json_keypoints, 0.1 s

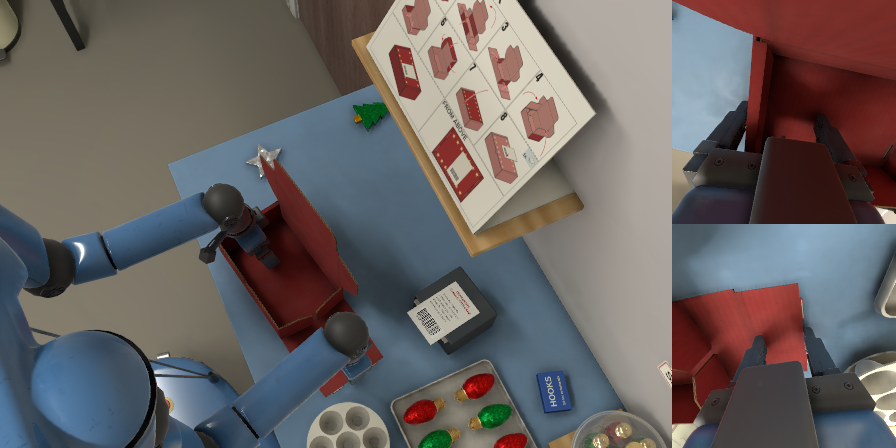R 402 -222 14, 1 4 -100, -17 -98 -5, 55. L 452 86 16, 17 -5 -98, -17 -99 2, 93. Base. Camera 149 -521 1479, 28 32 -90, 71 -70 -3
{"right": {"points": [400.1, -227.4, 133.7, 408.0, -185.0, 15.5, 395.3, -259.1, 12.1]}, "left": {"points": [431.7, 92.0, 133.6, 442.7, 29.8, 16.9, 461.6, 141.3, 14.1]}, "base": [0.0, 0.0, 0.000]}

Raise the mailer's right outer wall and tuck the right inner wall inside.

{"right": {"points": [402.2, -226.2, 136.1, 410.4, -180.0, 19.6, 397.8, -253.3, 13.5]}, "left": {"points": [430.9, 89.6, 119.5, 442.2, 30.4, 1.2, 460.9, 142.4, 1.5]}, "base": [0.1, 0.0, 0.000]}
